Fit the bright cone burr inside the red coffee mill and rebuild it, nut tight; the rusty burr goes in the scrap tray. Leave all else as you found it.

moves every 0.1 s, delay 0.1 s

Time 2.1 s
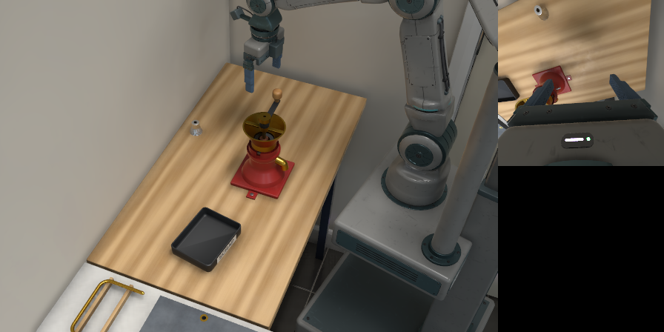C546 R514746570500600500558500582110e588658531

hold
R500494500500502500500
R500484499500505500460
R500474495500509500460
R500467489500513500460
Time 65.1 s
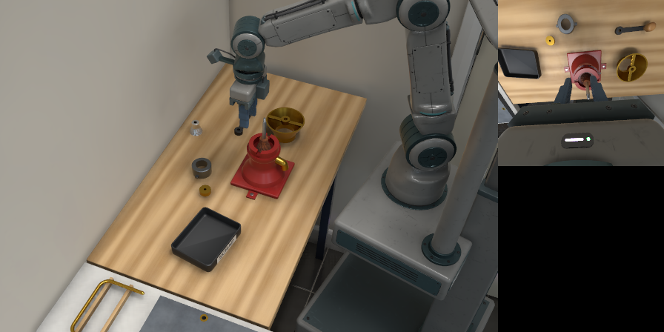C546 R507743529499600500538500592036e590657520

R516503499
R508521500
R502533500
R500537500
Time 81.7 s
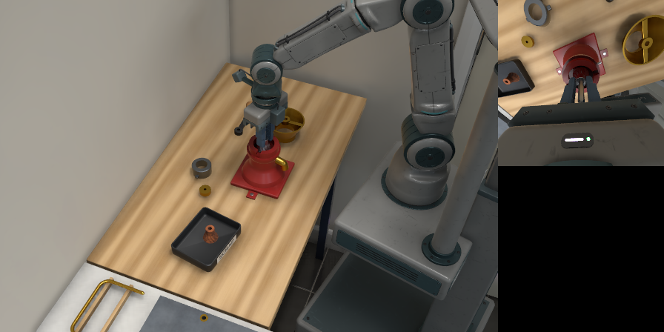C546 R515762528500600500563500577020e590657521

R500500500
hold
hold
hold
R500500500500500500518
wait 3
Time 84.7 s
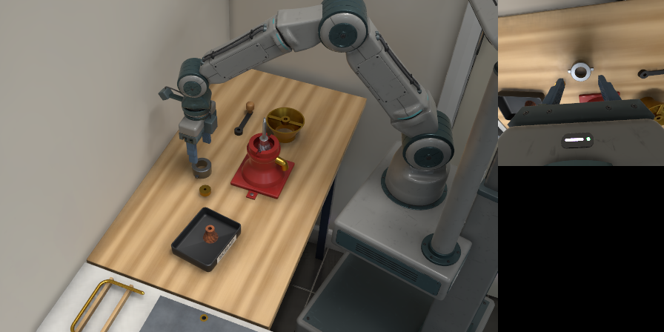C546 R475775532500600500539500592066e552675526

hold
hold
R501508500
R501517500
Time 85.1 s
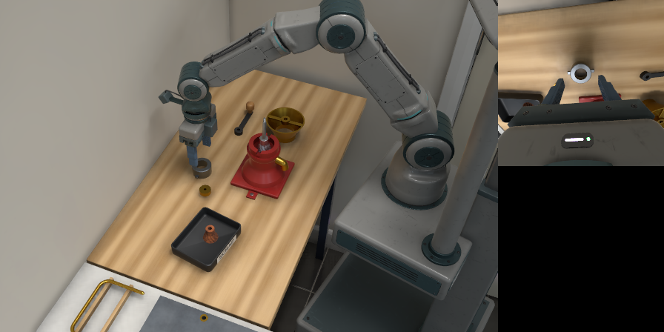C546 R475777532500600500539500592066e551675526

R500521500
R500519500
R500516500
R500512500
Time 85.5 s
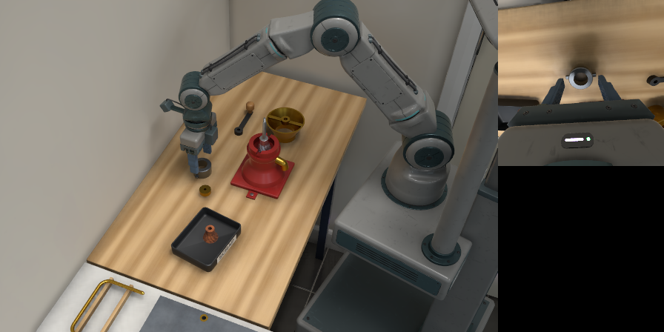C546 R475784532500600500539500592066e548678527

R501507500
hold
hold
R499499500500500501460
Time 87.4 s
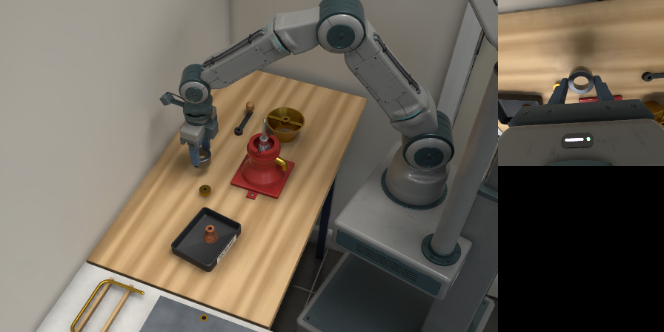C546 R475776532500600500539500592051e553674526

R512446499
R516447499
R522450498
R529454498500501499500
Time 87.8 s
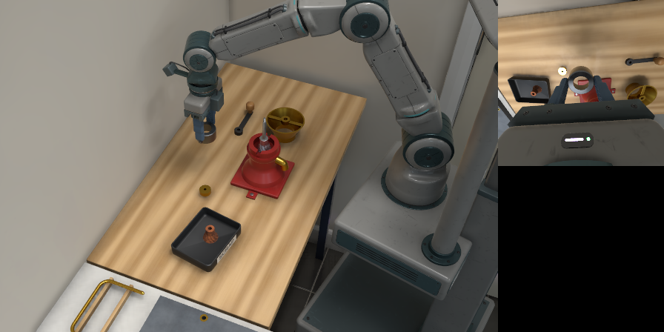C546 R480753531499600500539500592051e564667525

R537460497
R543467497
R548476497
R549484496
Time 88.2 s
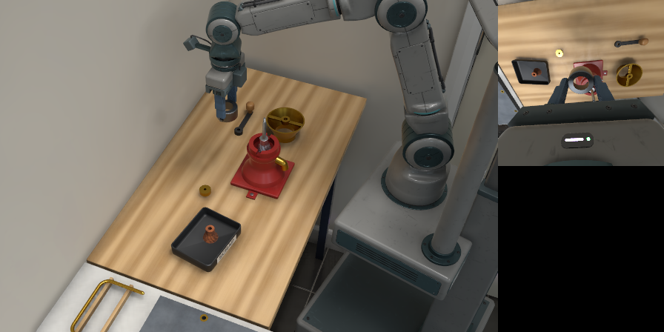C546 R495736530500600500540500592051e581659523

R542495497
R532506498
R518518499
R508527499
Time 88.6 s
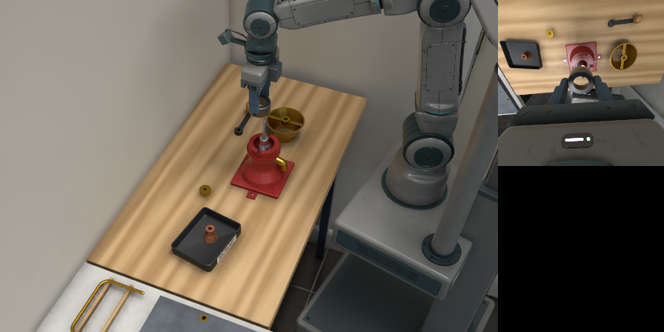C546 R513733529500600500540500592051e598656520

R501532500
R500533501
R500532500
R500530500
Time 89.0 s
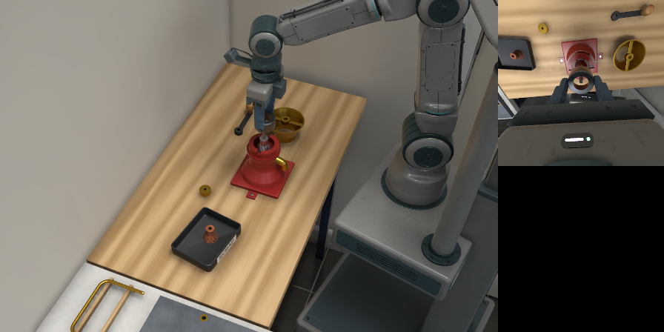C546 R514746529500600500540500592051e596656521

R500524500
R500517500
R501508500
R500502500
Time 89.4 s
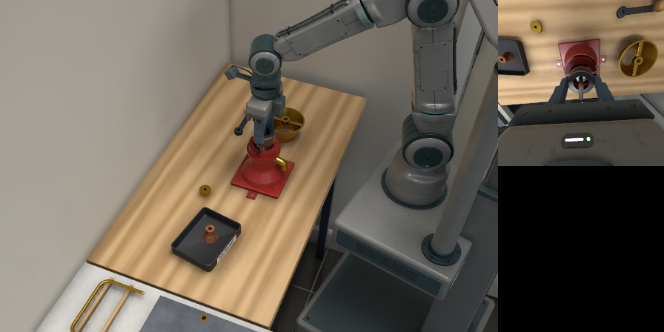C546 R515757529500600500540500592051e592657521

hold
hold
R500500500
R500502500
R500504500
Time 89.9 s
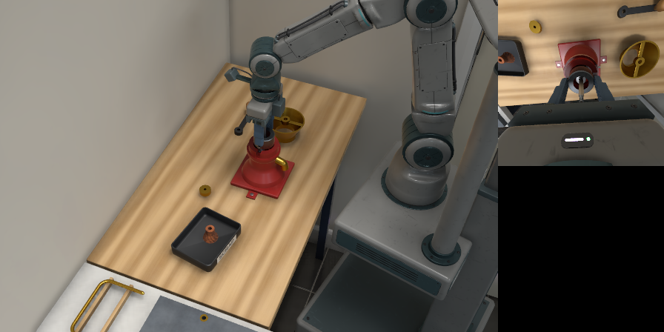C546 R514758529500600500540500592051e591657521

R500505500
R501505500
R500505500
R500504500
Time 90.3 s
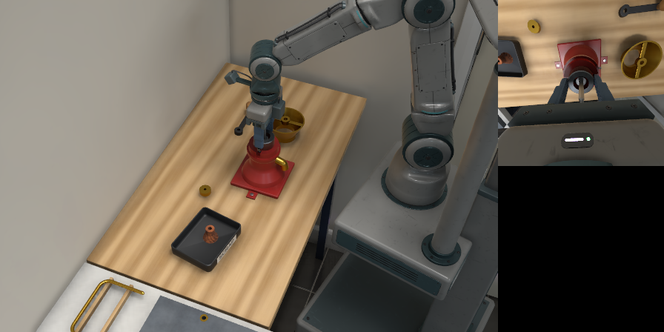C546 R515760529500600500540500592051e590657522

R500504500
R500504501
R500505501
R500504500
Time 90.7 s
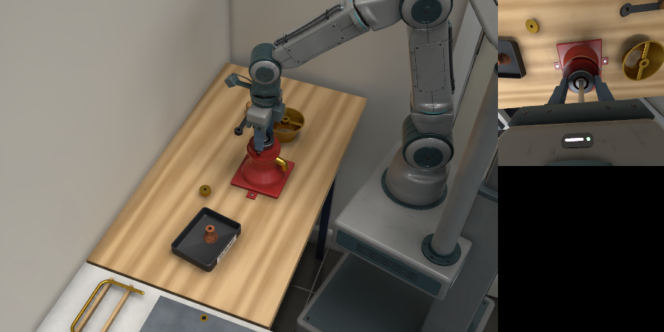C546 R514762529500600500540500592051e589657522

hold
hold
R500499500
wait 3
R500500500500500500516
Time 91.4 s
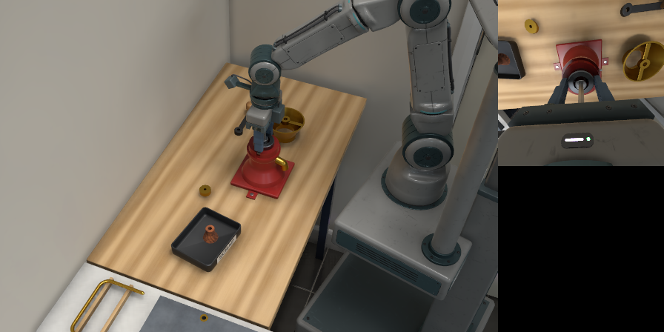C546 R514763529500600500540500592051e589657522

hold
hold
hold
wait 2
R501493500
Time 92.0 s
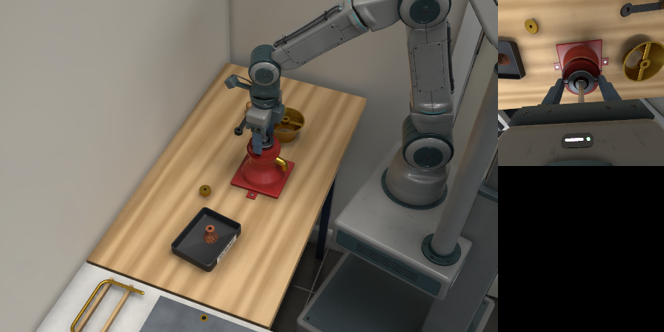C546 R514763529500600500540500592067e589657522

R501484500
R501472500
R500464500
R500458500
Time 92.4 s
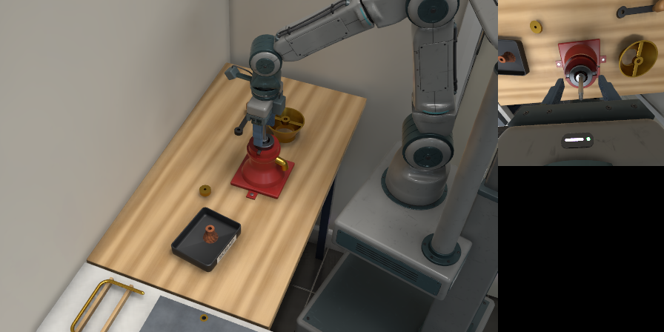C546 R515754529500600500540500592067e592657521

R500458501
R503466505
R506476513500500500472
R511486526
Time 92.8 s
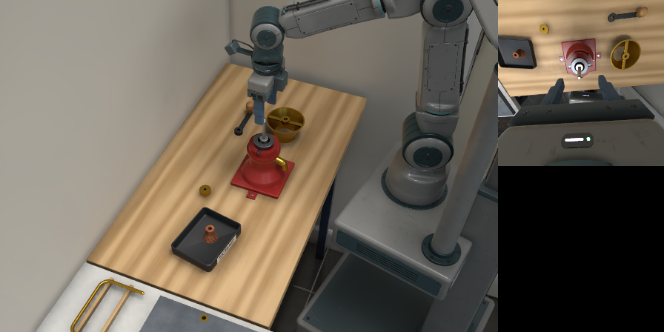C546 R515738530500600500540500592067e599656520

R515494538
R518502545
R519509546
R519518544
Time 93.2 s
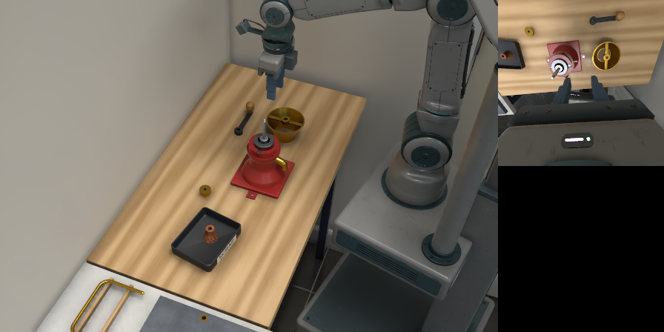C546 R522737547500600500540500592039e603655521

R517526540
R513536533
R510543525500499500500
R507547517
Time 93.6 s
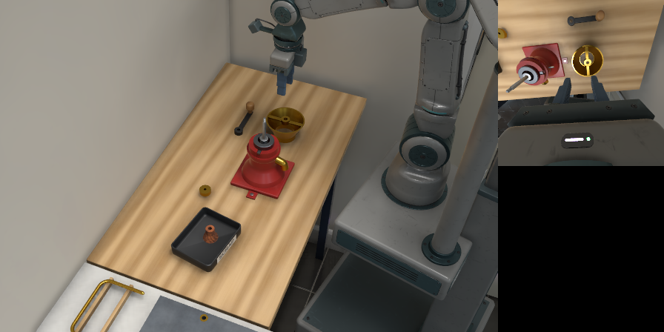C546 R528749562500600500539500592039e601655524

R504546510
R502538504501500500500
R500527501
R500514500
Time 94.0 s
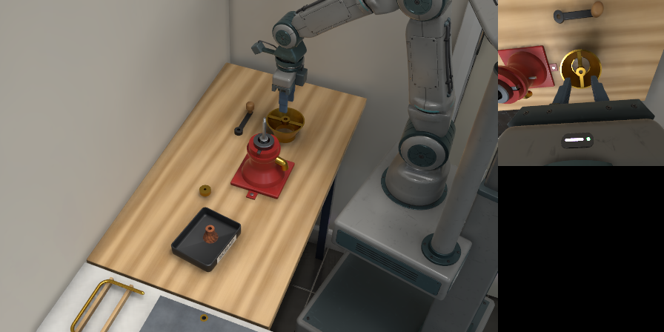C546 R530767566500600500539500592039e592657528

hold
hold
hold
R500509500
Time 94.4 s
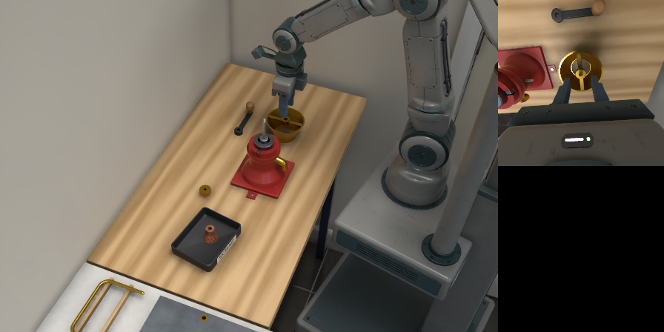C546 R530769566500600500539500592039e590658529

R500518500
R500521500
R500518500
R500515500
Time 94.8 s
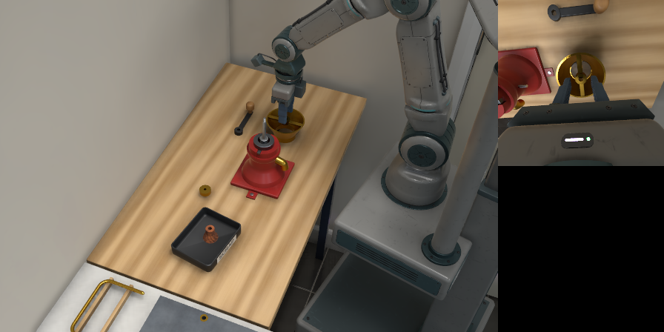C546 R530776566500600500539500592039e586659531

R500513500
hold
R501502500
hold
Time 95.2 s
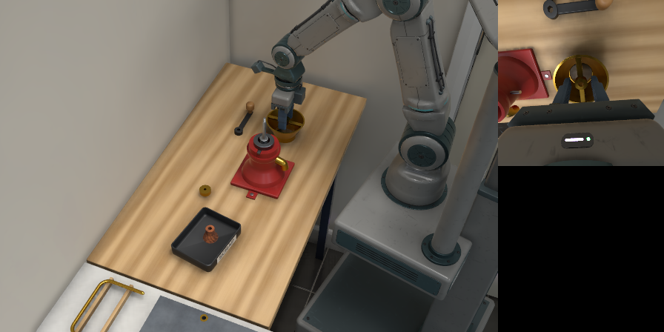C546 R530781566500600500539500592039e583660532

R500500500500500500462
hold
hold
hold
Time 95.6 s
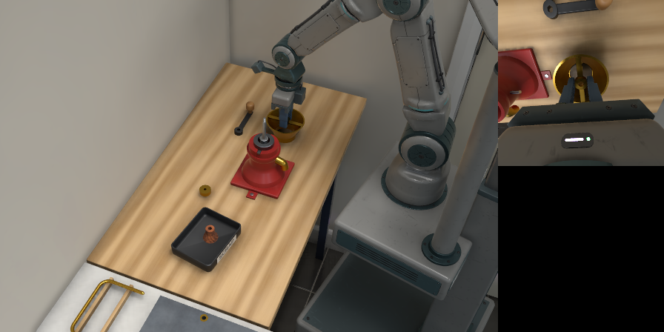C546 R530781566500600500539500592023e583660532

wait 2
R500491500
R500481500
R500469500
R499460499
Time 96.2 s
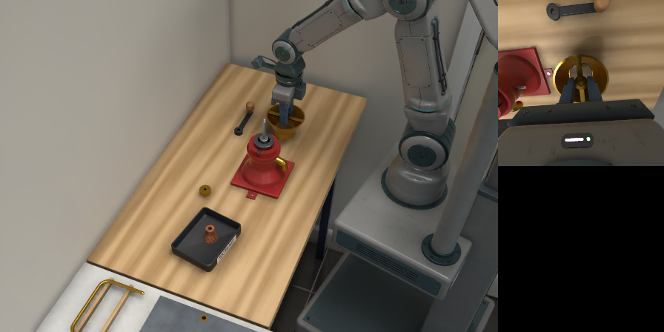C546 R530776566500600500539500592023e585659531

R499451497
R498447494
R496447489
R494448485
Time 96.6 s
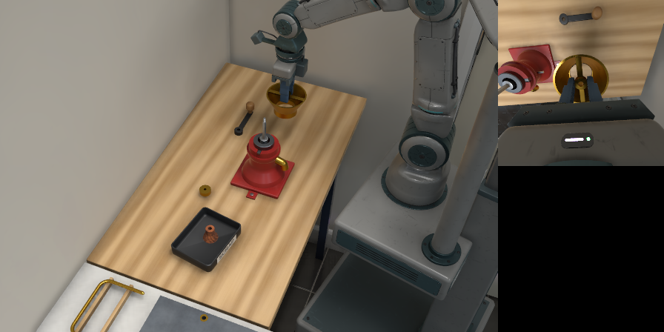C546 R529755564500600500539500592023e596656526

R491451479
R489455474
R486461467
R484466462
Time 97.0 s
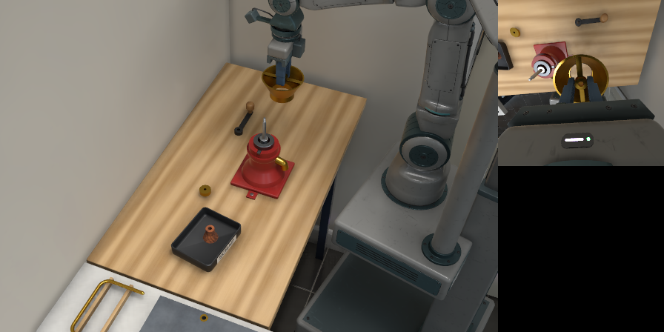C546 R525734554500600500539500592023e604655522

R483475458
R483484458
R484493462
R486500469
